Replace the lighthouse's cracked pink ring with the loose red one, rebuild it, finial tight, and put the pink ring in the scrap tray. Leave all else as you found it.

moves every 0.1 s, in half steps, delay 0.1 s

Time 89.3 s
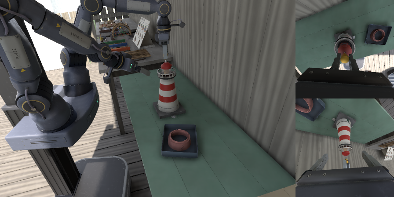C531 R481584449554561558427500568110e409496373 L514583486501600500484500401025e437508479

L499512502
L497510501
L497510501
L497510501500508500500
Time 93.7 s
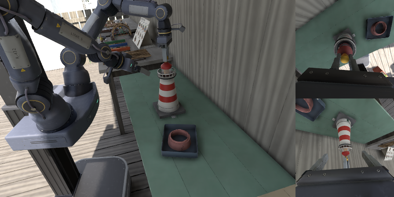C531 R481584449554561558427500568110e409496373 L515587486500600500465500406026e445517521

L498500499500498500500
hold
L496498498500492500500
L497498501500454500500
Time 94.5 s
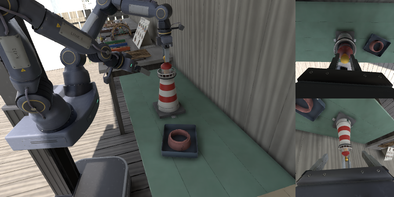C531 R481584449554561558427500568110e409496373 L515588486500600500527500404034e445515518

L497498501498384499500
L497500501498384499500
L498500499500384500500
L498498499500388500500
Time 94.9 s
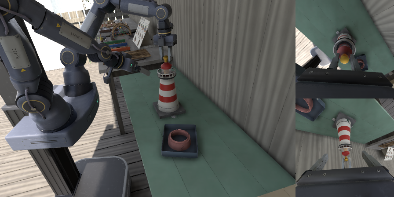C531 R481584449554561558427500568110e409496373 L515588486501600500589499455034e443512515

L498498499500386500500
L497498501500386500500
L498498499500386500500
L497498501500384500500
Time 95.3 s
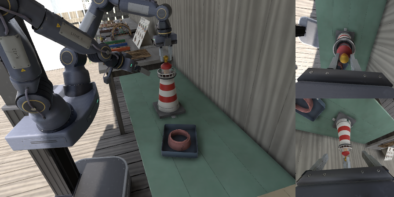C531 R481584449554561558427500568110e409496373 L515588486500600500593500535034e442510510

L497498501500388500500
L497498501498386499500
L498498499498386499500
L498500499500384500500
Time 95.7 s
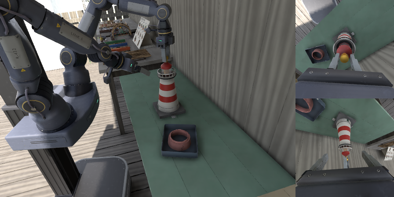C531 R481584449554561558427500568110e409496373 L515587486500600500538500592034e441509505

L498500499500384500500
L498498499500388500500
L497498501500386500500
L497498501500386500500
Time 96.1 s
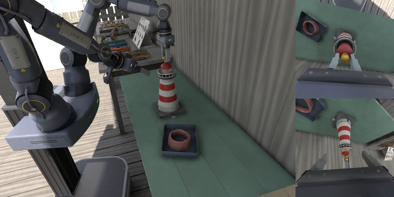C531 R481584449554561558427500568110e409496373 L515587486500600500458500591034e440508500

L497498501501386498500
L498498499501384498500
L498500499500384500500
L497500501498384499500
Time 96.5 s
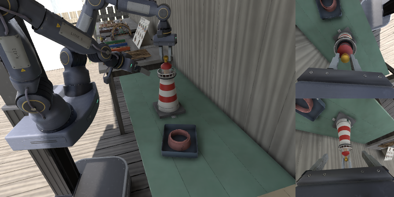C531 R481584449554561558427500568110e409496373 L515587486500600501405500530034e439507494

L497498501498386499500
L497498501500384500500
L498498499500388500500
L498500499500386500500
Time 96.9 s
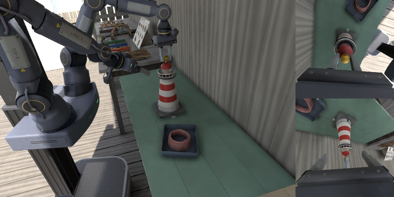C531 R481584449554561558427500568110e409496373 L515588486500600500414500450034e439507488

L497498501501386498500
L497498501501386498500
L497498501498394499500
L497500501498430499500
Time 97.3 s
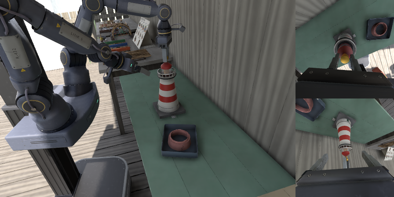C531 R481584449554561558427500568110e409496373 L515587486501600500477501403034e439508481

Le504504484
hold
L497498501500500500466
hold
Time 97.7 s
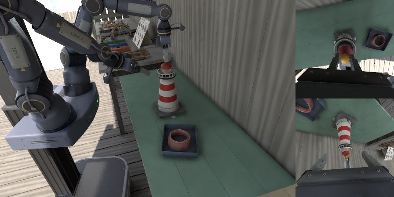C531 R481584449554561558427500568110e409496374 L515588486501600500498500400034e439509478

hold
hold
hold
hold
L499498502502508501500
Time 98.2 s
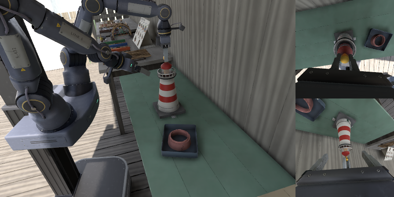C531 R481584449554561558427500568110e409496374 L515587486501600500498500400025e439509478

L497500501502546501500
L497500501500588500500
L499500502500612500500
L499500502500616500500
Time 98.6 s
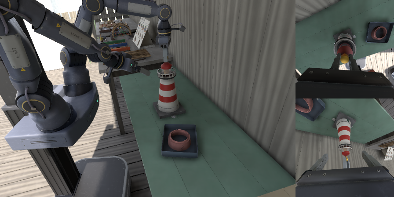C531 R481584449554561558427500568110e409496374 L515587486500600500468500405025e439508480

L499500502500612500500
L499500502500614500500
L499500502500614500500
L499500502500612500500
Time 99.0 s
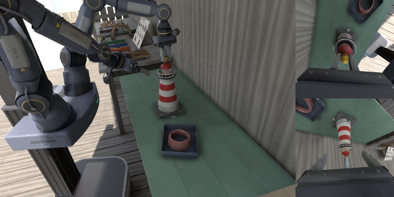C531 R481584449554561558427500568110e409496374 L514588486500600500408500461025e439507487

L499500502500614500500
L501500503500616500500
L501500503500614500500
L501500503500616500500
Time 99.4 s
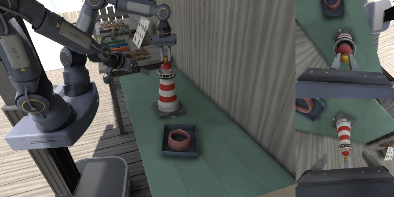C531 R481584449554561558427500568110e409496374 L514588486500600500408500539025e439507494

L501500503500614500500
L502500501500614500500
L502500501500616500500
L502500501501614498500
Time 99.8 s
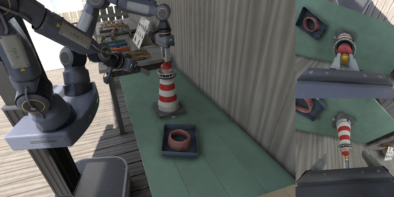C531 R481584449554561558427500568110e409496374 L514588486500600500467500594025e440507500

L502500501501612498500
L502500501501614498500
L502500501501614498500
L502500501501614498500
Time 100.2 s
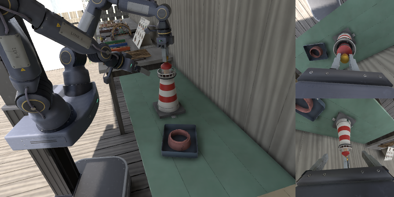C531 R481584449554561558427500568110e409496374 L514588486500600500547500588025e441509505

L503500499501616498500
L501500498500612500500
L501500498500616500500
L501500498500614500500
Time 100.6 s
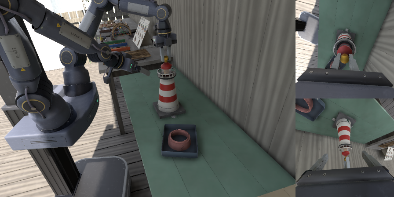C531 R481584449554561558427500568110e409496374 L514588486500600500597500525025e442510510

L501500498500614500500
L500500500500614500500
L500500500500616500500
L500500500500614500500
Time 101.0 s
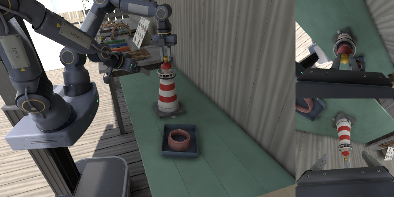C531 R481584449554561558427500568110e409496374 L515588486500600500584500446025e443512515

L498500499500612500500
L498500499500616500500
L498500499500616500500
L498500499500606500500
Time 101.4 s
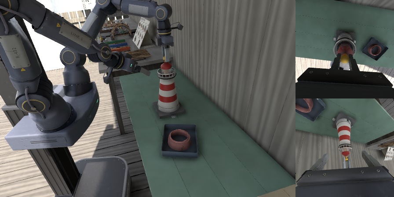C531 R481584449554561558427500568110e409496374 L515588486500600500518500402025e445515519

L500498500500568500500
L499498502500526500500
hold
hold
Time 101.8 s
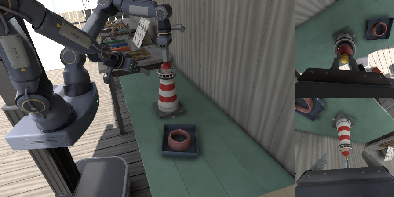C531 R481584449554561558427500568110e409496374 L515588486500600500467500405025e445517521

L499498502500498500510
L499498502500498500509
hold
hold
L496500498500492500500
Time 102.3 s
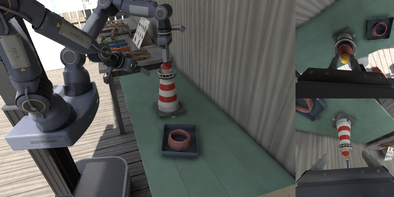C531 R481584449554561558427500568110e409496374 L515588486500600500467500406034e445517521

L496500498500454500500
L496498498500412500500
L498498499500388500500
L498498499500386500500
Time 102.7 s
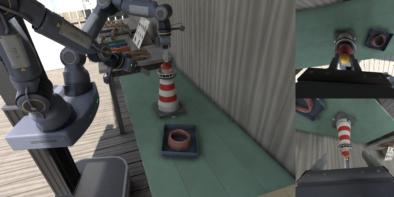C531 R481584449554561558427500568110e409496374 L515588486500600500508500400034e445515520

L497498501500386500500
L497498501501386498500
L498498499501386498500
L498498499500388500500
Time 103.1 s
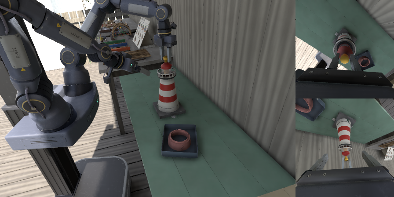C531 R481584449554561558427500568110e409496374 L515588486501600500579500438034e444513516

L498498499498386499500
L497498501498388499500
L497498501500384500500
L498498499500386500500
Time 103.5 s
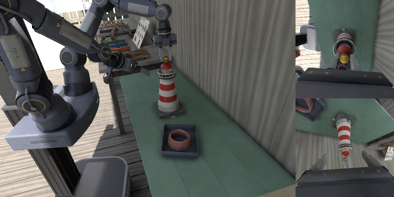C531 R481584449554561558427500568110e409496374 L515588486501600500599499516034e442510511

L498500499500386500500
L497500501500386500500
L497498501500388500500
L498498499498388499500
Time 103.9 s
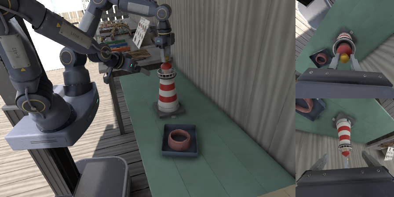C531 R481584449554561558427500568110e409496374 L515588486500600500555499583034e441509507

L498498499498386499500
L498500499500384500500
L498498499500384500500
L497498501500384500500
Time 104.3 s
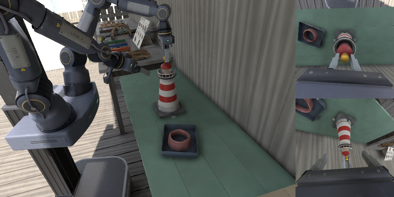C531 R481584449554561558427500568110e409496374 L515588486500600500476500597034e440508502

L497498501500386500500
L497500501500386500500
L498498499500388500500
L497498501500386500500
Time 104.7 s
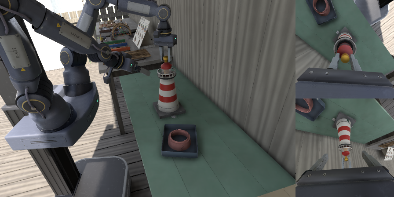C531 R481584449554561558427500568110e409496374 L515588486500600500412500548034e440507496

L497498501501388498500
L497500501499386497500
L498498499498386499500
L498498499500388500500e502506461
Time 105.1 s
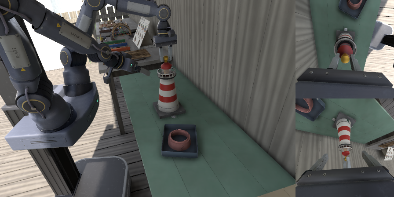C531 R481584449554561558427500568110e409496374 L515588486501600500405501469034e439507490

L497498501500386500500
L497500501500386500500
L497500501500388500500
L498498499501392498500e501512458
